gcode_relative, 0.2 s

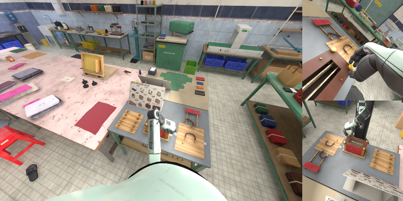R 539 61 157, 0 0 -100, 30 -96 0, 20, tips 13 37 147, 31 76 149, 7 75 149, -14 50 70. Base. Head 23 46. Camera 105 32 940, 64 27 -72, 39 -92 0

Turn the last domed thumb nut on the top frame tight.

G91 G1 X0.0 Y0.0 Z0.0 A0.0 B0.0 C0.0 S33.8
M100 (thumb) 4.2 -3.2 1.7
M100 (index) 0.1 1.8 0.3
M100 (middle) 0.6 3.6 0.2
M100 (ring) 0.0 -1.1 5.2
